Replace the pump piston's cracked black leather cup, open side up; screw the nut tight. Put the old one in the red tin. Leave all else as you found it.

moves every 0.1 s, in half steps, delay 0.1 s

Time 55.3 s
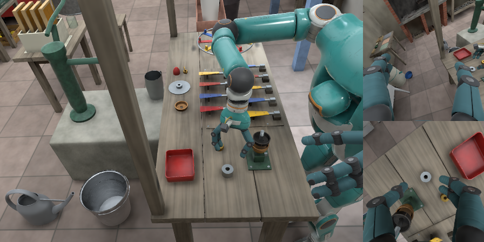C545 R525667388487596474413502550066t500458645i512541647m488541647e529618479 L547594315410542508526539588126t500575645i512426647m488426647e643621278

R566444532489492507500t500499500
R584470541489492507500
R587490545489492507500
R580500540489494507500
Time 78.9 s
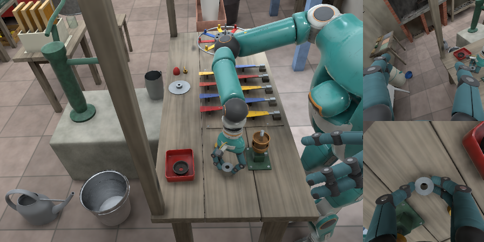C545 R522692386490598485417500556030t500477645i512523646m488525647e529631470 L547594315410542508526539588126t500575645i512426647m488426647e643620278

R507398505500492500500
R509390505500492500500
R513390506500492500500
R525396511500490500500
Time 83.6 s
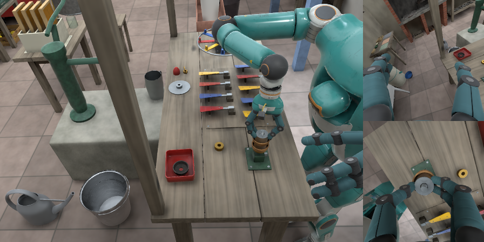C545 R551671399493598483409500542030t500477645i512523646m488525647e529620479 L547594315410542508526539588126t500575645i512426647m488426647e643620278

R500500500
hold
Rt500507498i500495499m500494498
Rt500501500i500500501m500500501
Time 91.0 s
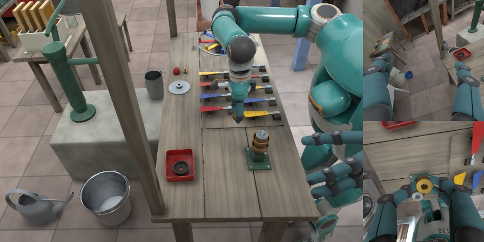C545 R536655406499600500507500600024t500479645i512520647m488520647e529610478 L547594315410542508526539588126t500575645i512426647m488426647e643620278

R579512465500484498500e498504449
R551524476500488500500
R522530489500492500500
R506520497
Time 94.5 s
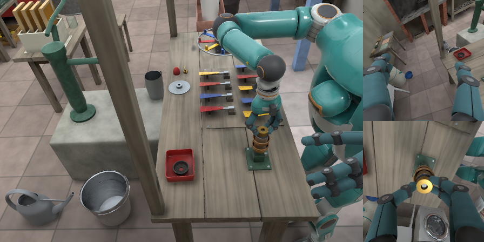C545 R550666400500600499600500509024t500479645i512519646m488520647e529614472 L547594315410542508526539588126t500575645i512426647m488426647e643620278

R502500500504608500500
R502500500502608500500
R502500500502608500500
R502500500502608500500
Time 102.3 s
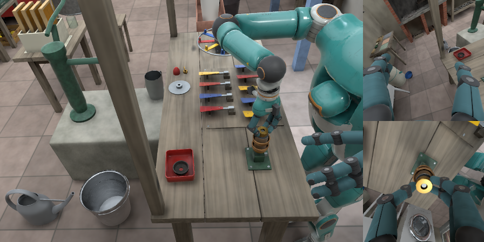C545 R550666400500600500595500532024t500479645i512521646m488519646e529614471 L547593316410542508526540588126t500575645i512426647m488426647e643620278

R502500500502608498500
R502498500502608498500
R502500498502608500500
R502500498502610500500e500486500
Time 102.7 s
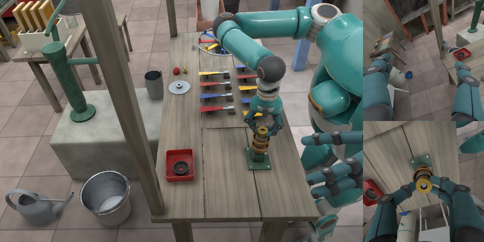C545 R550667400500600500588500453024t500479645i512521646m488519646e529613471 L547594316410542508526539588126t500575645i512426647m488426647e643620278

R502498498502610500500
R500500498502608500500
R500500498500608500500
R500498498500610500500
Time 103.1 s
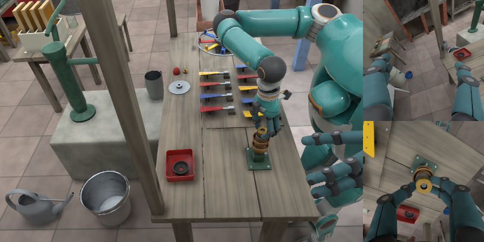C545 R550667400500600500527500404024t500478645i512520646m488519646e529611472 L547594316410542508526539588126t500575645i512426647m488426647e643620278

R500498498502610500500
R500500498502608500500
R500500498502608500500e502486500
R498498498502610500500
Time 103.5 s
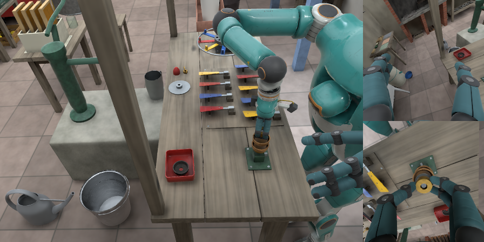C545 R551667400500600500449500414024t500478645i512520646m488519646e529609471 L547593316410542508526539588126t500575645i512426647m488426647e643620278

R498498498502610500500
R498500498500608500500
R498500498500610500500
R498498498502610500500
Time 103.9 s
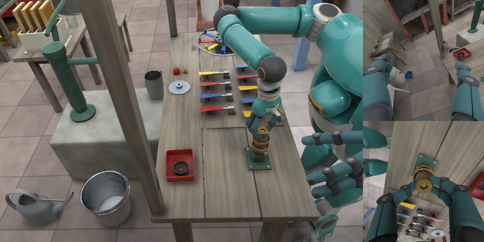C545 R551667400500600500402500478024t500478645i512520646m488519646e529607472 L547594316410542508526540588126t500575645i512426647m488426647e643620278

R498498498502608500500e502484500
R498500500502608500500
R498500500502610500500
R498498500502602500500
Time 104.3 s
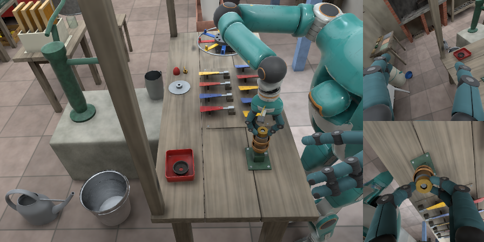C545 R551667399500600500417500556024t500478645i512520646m488519646e530605471 L547593315410542508526539588126t500575645i512426647m488426647e643620278

R500498500500564500500
hold
hold
R500500500500500500500
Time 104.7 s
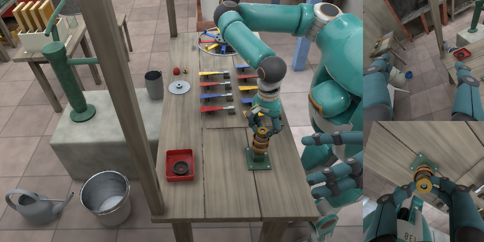C545 R551667399500600500436500577024t500478645i512520646m488519646e530604472 L547594315410542508526539588126t500575645i512426647m488426647e643620278

hold
Rt500510497i500493498m500494498
R500498500500496500500t500503499i500498499m500498499
R500498500500494500500t500499500i500501500m500501500
R500500500500492500500t500498500i500502500m500502500
R500500500500484500500t500497500i500503500m500503500
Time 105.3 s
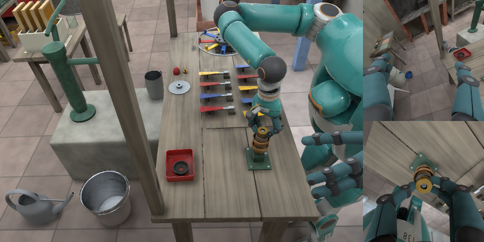C545 R551667399500600500433500575028t500477646i512522646m488521646e530604472 L547594315410542508526539588126t500575645i512426647m488426647e643620278

R500500500498450500500t500497500i500503500m500503500e500500500
R500500500498414500500t500498500i500502500
R500500500498396500500
R500500500498394500500m500502500
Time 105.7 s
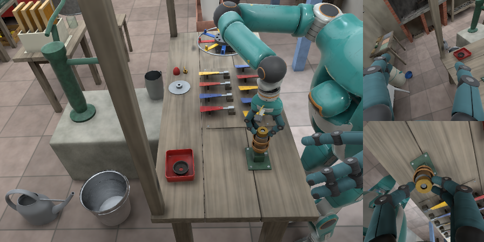C545 R551667399500600500404500529033t500474646i512525646m488523646e529605472 L547594315410542508526539588126t500575645i512426647m488426647e643620278

R500500500498394500500
R500500500500392500500e498506498
R498500500498392500500i500501500
R498500500498392500500
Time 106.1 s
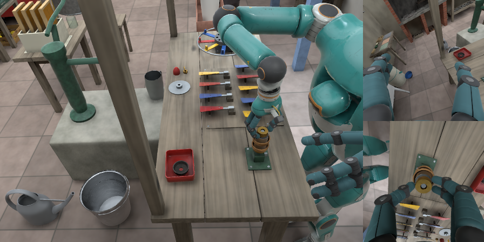C545 R551667399500600500413500451034t500474646i512525646m488525647e529608472 L547594315410542508526539588126t500575645i512426647m488426647e643620278

R500500500498394500500
R500500500498392500500e500504500
R500500500498392500500
R500500500498392502500
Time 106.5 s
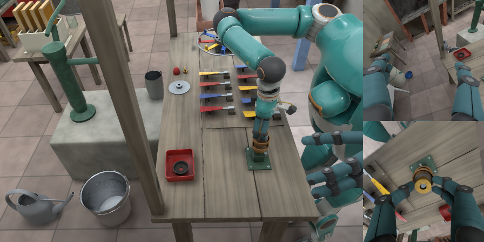C545 R550667399500600500474500403035t500474646i512526646m488525647e529610471 L547593315410542508526540588126t500575645i512426647m488426647e643620278

R500500500498392500500
R500500500498392500500
R500500500498392500500e500504500
R500500500498392500500
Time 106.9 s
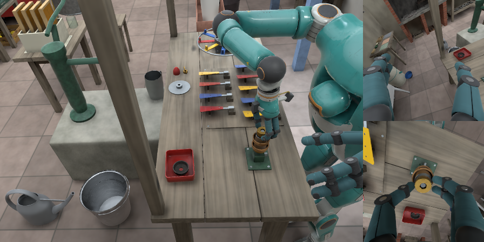C545 R551667399500600500551500414035t500474646i512526646m488525647e529612471 L547594315410542508526539588126t500575645i512426647m488426647e643620278

R500500500498392500500
R500500500498394500500
R500500500498394502500
R500500500498392502500e500502500
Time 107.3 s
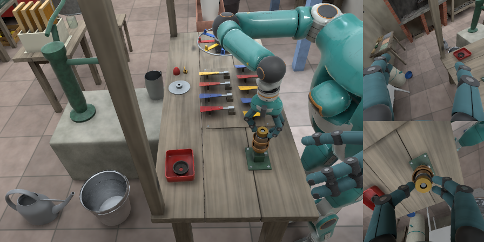C545 R550667399500600500597500478034t500474646i512526646m488525647e529614471 L547594315410542508526539588126t500575645i512426647m488426647e643620278

R500500500498392500500
R500500500498394500500
R500500500498394500500
R500500500498394500500
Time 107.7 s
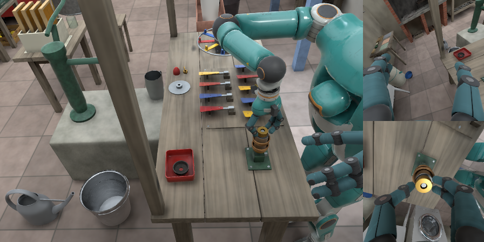C545 R551667399500600500584500554034t500474646i512526646m488525647e529615471 L547594315410542508526539588126t500575645i512426647m488426647e643620278

R500500500498392500500e500500500
R500500500498392502500
R500500500498392502500
R500500500498400500500
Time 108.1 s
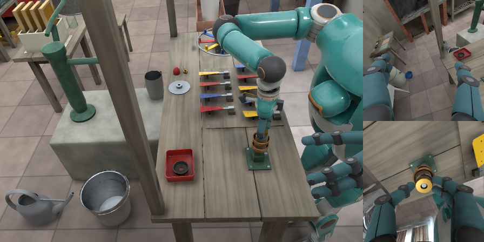C545 R551667399500600500519500598034t500474646i512526646m488525647e529616471 L547594315410542508526539588126t500575645i512426647m488426647e643620278

R500500500500438500500
R500500500500478500500
hold
hold
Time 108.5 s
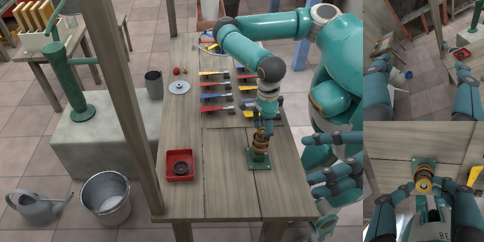C545 R551667399500600500491500600034t500474646i512526646m488525647e529617471 L547594315410542508526539588126t500575645i512426647m488426647e643620278

R500500500500500500500t500504500i500496500m500496500
Rt500505500m500495500
Rt500505500i500496500
Rt500502500i500496500m500495500
Rt500500499i500496500m500499500
